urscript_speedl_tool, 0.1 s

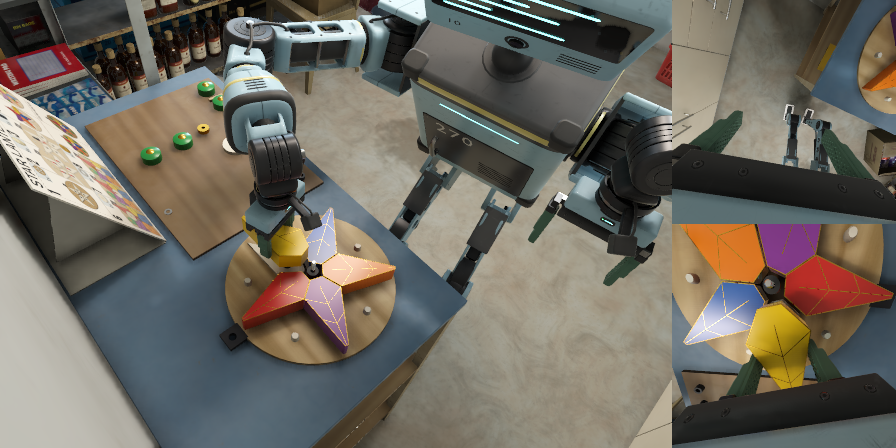R -46 704 500, 0 100 0, -50 0 -86, 58. L 412 546 388, 0 100 0, -80 0 60, 110. Base. Camera 784, 7 79 61, 100 -9 0

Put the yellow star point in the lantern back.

speedl(in_tool([-0.008, 0.022, 0.003, 0.00, 0.00, 0.00]), a=5) # right
rq_move(143) # right
speedl(in_tool([0.000, 0.000, 0.000, 0.00, 0.00, 0.00]), a=5) # left
rq_move(0) # left
set_base([0.000, 0.000, 0.00])
